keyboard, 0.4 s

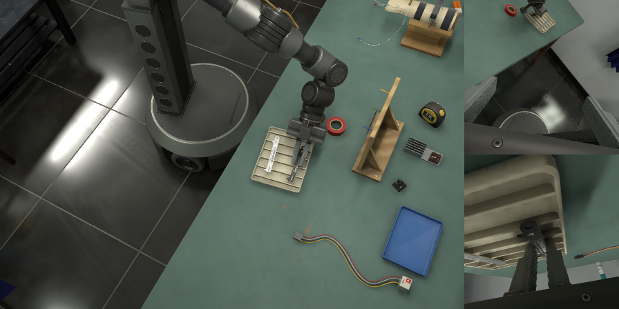R 129 1199 645, -27 69 -67, 92 0 -38, 13. L 129 898 1333, -16 55 -82, -93 -37 -7, 110. Base. Camera 1223, -5 87 49, 100 6 0

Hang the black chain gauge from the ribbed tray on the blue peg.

R> r20 s1 x13
